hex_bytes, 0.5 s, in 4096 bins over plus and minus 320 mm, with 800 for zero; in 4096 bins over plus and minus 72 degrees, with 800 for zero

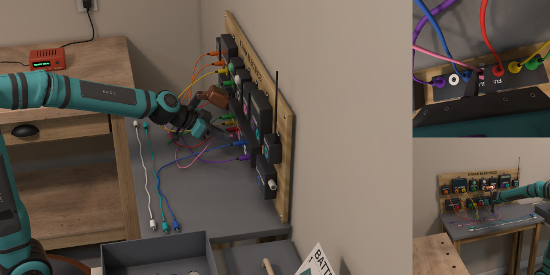R 28 1020 1670, 82 55 15, -18 0 98, 13. Camera 1088, -2 52 85, 100 3 0

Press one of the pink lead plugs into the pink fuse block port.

7C97FE8598007F37FFFFF
